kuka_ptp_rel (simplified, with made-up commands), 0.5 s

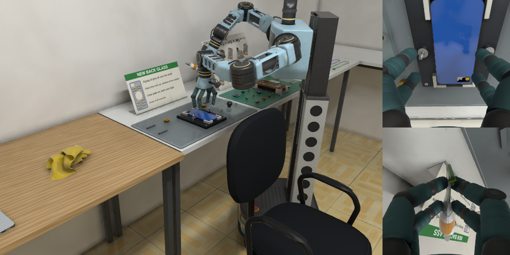R joints 117 53 -118 129 73 -60 -34, 466 -138 152, 44 16 -88, -40 92 -4, 0, tips 18 -4 129, 19 9 129, -19 13 129, -19 -11 130. L joints 74 51 -81 115 -101 90 115, 424 172 74, 1 -1 -100, 61 79 0, 72, tips 18 44 131, 19 -44 131, -19 -44 131, -19 44 131. Torso joints 663. Base. Camera 301 1733 685, 11 -90 -43, -99 -12 0

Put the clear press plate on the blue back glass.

L: PTP_REL {A1 -0.14, A2 -7.98, A3 -0.66, A4 5.70, A5 -0.89, A6 3.16, A7 13.89}
L: GRIP(57.1)
L: SET_thumb({thumb_x 0.0, thumb_y -5.3, thumb_z 0.0})
L: SET_index({index_x 0.0, index_y 6.3, index_z 0.1})
L: SET_middle({middle_x 0.0, middle_y 6.4, middle_z 0.1})
L: SET_ring({ring_x 0.0, ring_y -6.5, ring_z 0.0})
